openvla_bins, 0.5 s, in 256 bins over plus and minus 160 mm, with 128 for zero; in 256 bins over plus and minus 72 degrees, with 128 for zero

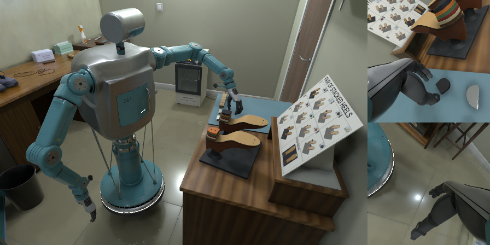R -535 485 1164, -48 60 64, 70 70 -14, 96, tips 15 -12 123, 21 106 124, 4 106 125. L 305 -74 1305, -1 84 55, -57 -46 68, 46, tips 15 -16 124, 24 -77 126, 6 -78 125. Base. Camera 1476, 1 -83 -55

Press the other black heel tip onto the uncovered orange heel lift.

128 128 128 128 128 128 255 128 128 128 128 128 128 128 128 128 130 133 125 128 127 127 124 128 128 128 128 128 128 128 128 128 128 128 128
